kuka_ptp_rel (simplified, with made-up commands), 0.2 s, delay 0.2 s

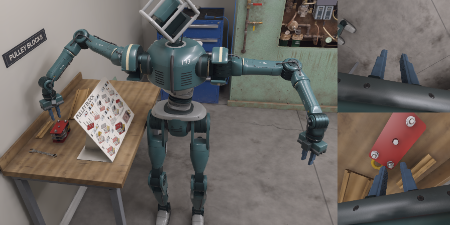R joints 56 119 -94 93 -73 55 93, 142 -660 111, 0 0 -100, 82 -58 0, 26. L joints 92 96 -110 84 -88 71 -66, 309 622 100, 0 0 -100, 80 60 0, 26. Torso joints 496. Base. Camera 1389 223 1042, -81 -16 -56, -17 98 -4

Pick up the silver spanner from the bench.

R: PTP_REL {A1 -0.16, A2 -7.18, A3 4.84, A4 -7.20, A5 -1.45, A6 4.58, A7 -5.09}
L: PTP_REL {A1 0.10, A2 0.04, A3 0.15, A4 -0.04, A5 0.00, A6 0.25, A7 -0.08}
SET_torso({t1 -1.5})
